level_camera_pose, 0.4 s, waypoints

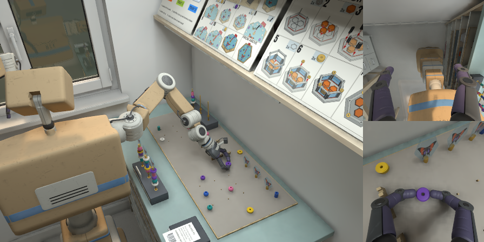R 183 990 1084, 64 76 -10, -15 0 -99, 25, tips 0 -22 130, 0 20 131. L -734 681 1148, 0 100 0, 91 0 42, 126, tips 0 75 146, 0 -74 147. Base. Camera 1001, -3 56 83, 100 5 0
R546747521564576490485500401025t500500500i500500500 L317670537500600500591500542126t500500500i500500500 B500500500

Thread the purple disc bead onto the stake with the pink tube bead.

R546748521564576490485500401006t500513492i500478486
